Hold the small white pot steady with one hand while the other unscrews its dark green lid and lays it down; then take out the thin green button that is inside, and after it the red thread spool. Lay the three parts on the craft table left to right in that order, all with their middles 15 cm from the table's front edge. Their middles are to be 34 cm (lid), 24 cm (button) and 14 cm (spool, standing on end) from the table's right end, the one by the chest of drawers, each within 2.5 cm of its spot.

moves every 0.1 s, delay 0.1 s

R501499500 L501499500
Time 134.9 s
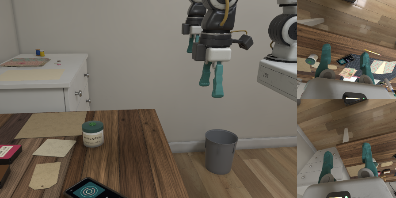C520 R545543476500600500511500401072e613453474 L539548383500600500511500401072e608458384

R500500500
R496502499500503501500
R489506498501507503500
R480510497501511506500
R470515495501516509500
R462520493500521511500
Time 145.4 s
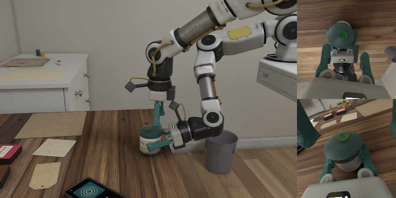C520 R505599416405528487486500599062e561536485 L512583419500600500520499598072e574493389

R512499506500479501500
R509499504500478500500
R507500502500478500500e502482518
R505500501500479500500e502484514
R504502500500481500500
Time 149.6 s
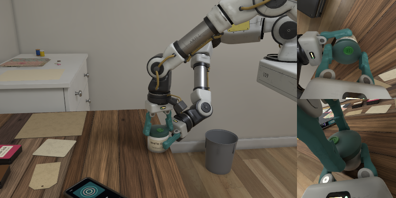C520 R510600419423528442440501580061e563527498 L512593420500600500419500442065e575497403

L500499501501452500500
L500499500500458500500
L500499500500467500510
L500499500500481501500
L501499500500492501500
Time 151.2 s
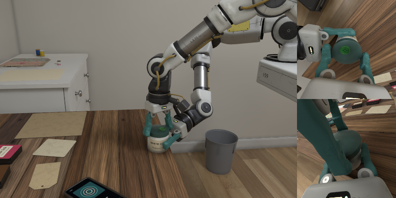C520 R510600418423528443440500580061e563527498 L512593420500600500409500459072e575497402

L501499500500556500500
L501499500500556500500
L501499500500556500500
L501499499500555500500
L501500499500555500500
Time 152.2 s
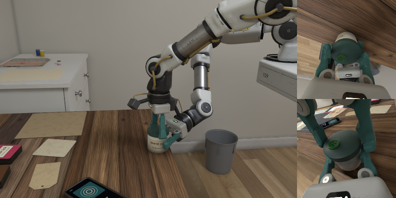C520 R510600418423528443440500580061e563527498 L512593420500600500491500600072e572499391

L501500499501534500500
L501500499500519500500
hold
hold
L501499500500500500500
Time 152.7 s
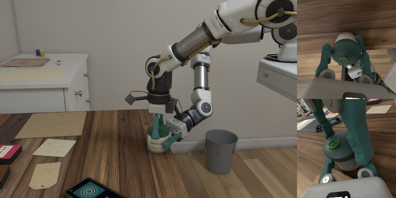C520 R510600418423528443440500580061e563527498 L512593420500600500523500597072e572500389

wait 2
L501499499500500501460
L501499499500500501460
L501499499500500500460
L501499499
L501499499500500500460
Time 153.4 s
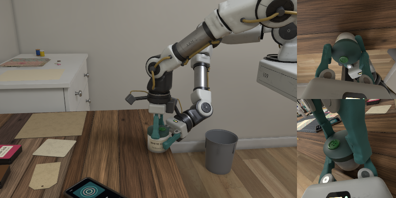C520 R510600419423528443440500580061e563527498 L512593420500600500523500597066e572500389

L501499500500500500490
L501499500500500500490
L501499500501500500490
L501499500501493500500
L501499500500482500500
L501499500500468500500
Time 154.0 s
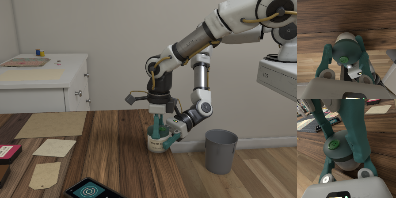C520 R510600418423528442440500580061e563527498 L512593420500600500513500599066e572499390

L501499500500457500500e502497511
L501499500500451500500
L501499500500448500500
L501499500500448500500
L501499500500448501500
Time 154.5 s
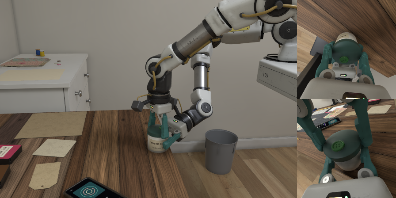C520 R510600419423527442440500580061e563527498 L512593419500600500438500578066e573498395

L501499500500448501500
L501499500500448500500
L501499500500448500500
L500499500500448500500
L500499500500448501500
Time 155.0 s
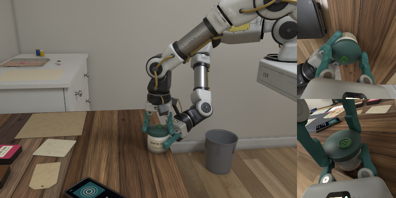C520 R510600419423527442440500580061e563527498 L512593419500600500400500501066e574497399

L500499500500448501500
L501498500500448500500
L500498500500448500500
L500498500499452500500
L500498500499459500500
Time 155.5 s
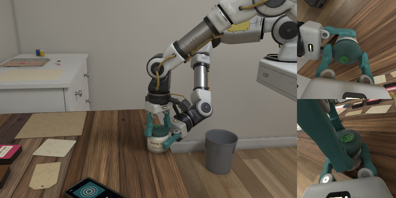C520 R510600419423528442440501580061e563527498 L512593420500600500435501424066e575497404

L501498500500472500510
L501499500500486501500
hold
hold
hold
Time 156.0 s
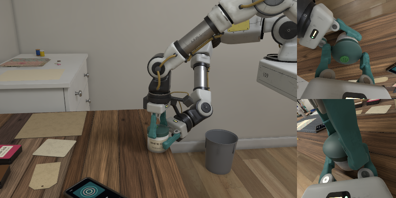C520 R510600419423528443440500580061e563527498 L512593420500600500456500410072e576496405

L501499499
L501499499501506500500
L501499499503517502500
L500499499505531503500
L500499499507543505500
L501499500508549505500e496498477
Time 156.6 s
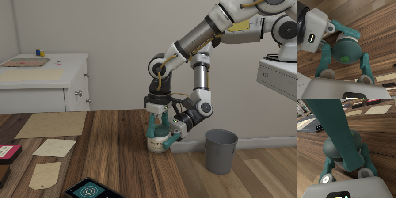C520 R510600418423528443440500580061e563527498 L511593420498600505432502426072e575495400

L501498500509552506500
L501498500509548505500
L501498499508541505500
L501499500505528503500
hold
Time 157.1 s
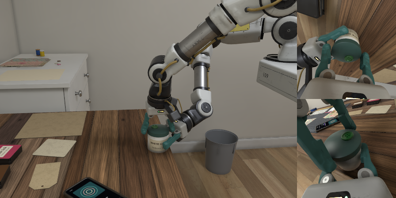C520 R510600418423528442440500580061e563527498 L511592420500598521400501496072e573496389

L501500500501504500460
L502499500500500500460
L501499499500500500460
hold
hold
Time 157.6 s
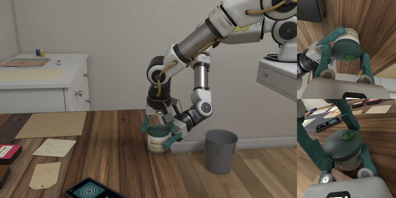C520 R510600418423528443440500580061e563527498 L512592420501598522400500502067e573496389

L501500500500500501490
L501500500500500501490
L501500500500500501490
L500499500500496500500
L500498500500488500500
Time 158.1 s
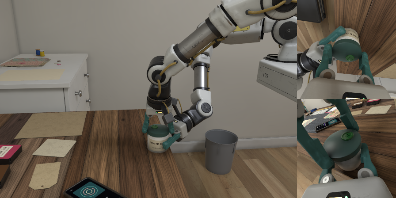C520 R510600418423527443440500580061e563527498 L512592420501598521400500502066e573496389

L500496500500481501500
L500494500500477501500
L501493500500477500500
L501493499500479500500
L500494500500482500500
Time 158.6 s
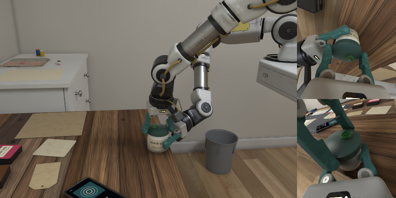C520 R510600418423527442440500580061e563526498 L512592420494598520405500470066e575492392

L500494500500483500500
L500494500500483500500
L501493499500483501500
L502496499500483500500
L502499499500484500500
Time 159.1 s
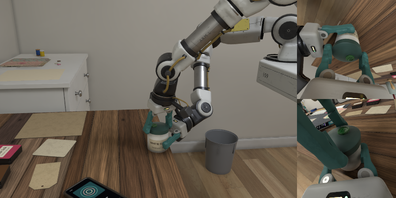C520 R510600419423527443440500580061e563527498 L511590420487598518418499443066e577489395

L501499499500484500500
L501498500500484500500
L501498499500488500500
L501499499500494500500
hold
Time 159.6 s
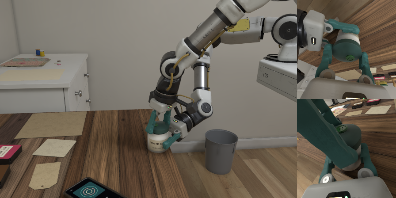C520 R510600419423527443440500580061e563527498 L511590420484598514434500425066e578487398

hold
L501499500
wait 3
L502498499
hold
hold
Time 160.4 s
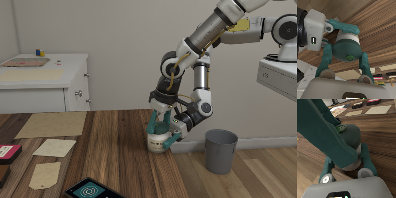C520 R510600418423527443440500580061e563527498 L512589420484598514434500425066e578487398

hold
L499495500
L496492499500498500500
L486491496500490500500
L476493493500481500500
L466496490500473500500
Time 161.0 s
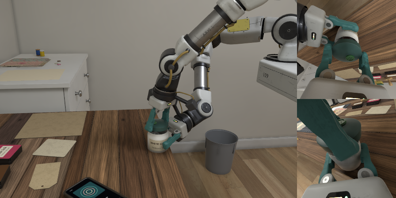C520 R510600418423527443440500580061e563527498 L508587419483598513440500420066e578489399

R500499501 L461500489500468501500
R500497504 L462509489500466501500
R499493510 L468519490500468501500
R495490521500501500500 L478527493500475501500
R492488532500503500500 L486530495500482501500
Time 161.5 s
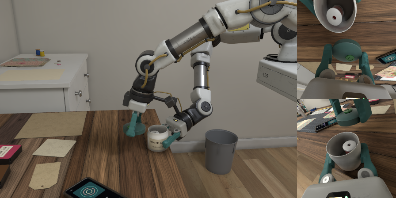C520 R509599421423528443440500580061e564524501 L491592414479598502489500401066e572509403

R489488544500504501500 L493529498500489501500
R487487551500505501500 L498525498500493501500
R485487555500506501500e515484525 L500519499
R485488554500506500500e515483522 L501513499
R487489549500505500500 L501508499
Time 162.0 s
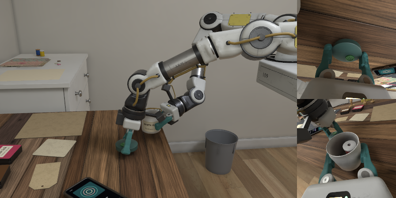C520 R504593444419528449447500585061e571516513 L487604414479598499503500400066e571524402

R489490542500504500500
R493493530500503500500 L502501499
R495495519500502500500 L502499499500500500510
R498497508
R500498502500501501500
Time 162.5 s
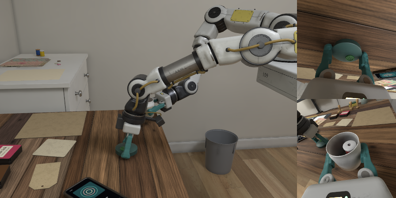C520 R499590461416528453451500587061e576513519 L487606414479598499503500400066e571526402

hold
hold
hold
L502497499
L502489499
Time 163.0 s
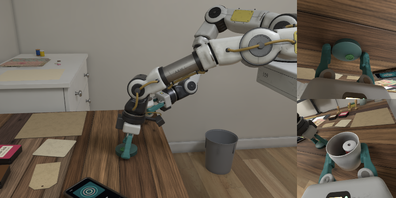C520 R499590461416527454452500588061e576513519 L487606414479598499503500400072e571526402

L501481499501502501500
L498481495501513501500
L495487490500523501460
L496494490500520500500
hold
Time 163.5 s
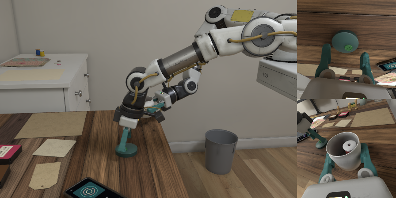C520 R499590461416527454452500588061e576513519 L485599411478597504481500402072e570520399

L501498498500502500500
hold
hold
hold
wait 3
L503499499
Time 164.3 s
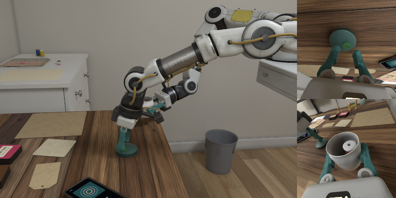C520 R499590461416527454452500588061e576513519 L485599411478597505480500402032e570520399

hold
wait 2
L502499499500500500495
L502501500
L501504500500499500500
L501505501
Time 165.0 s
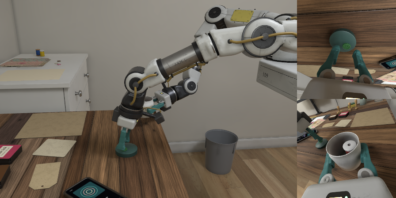C520 R499590461416527454452500588061e576513519 L485599411478598505480500402032e570521399

L502505500
L502505500
L502505499
L502505499
L502503499
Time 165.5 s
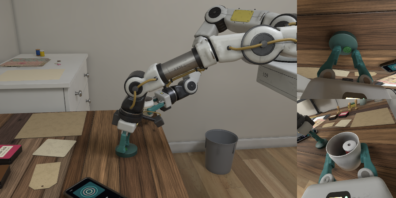C520 R499590461416527454452500588061e576513519 L485602411478598504480500402027e570524398

L502499499
hold
hold
hold
hold
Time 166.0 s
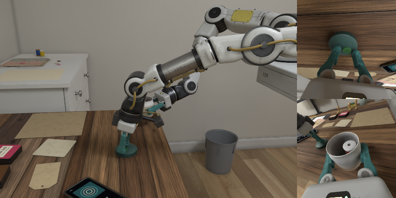C520 R499590461416527454452500588061e576513519 L485602411478598504480500402027e570524398

hold
L502499499500500501500
L502500499500500501490
hold
hold
hold
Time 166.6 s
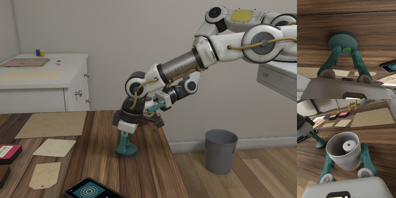C520 R499590461416527454452500588061e576513519 L485603411478597504480500402019e570523399

hold
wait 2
L501498499
L501495499
L501490499
L502487499
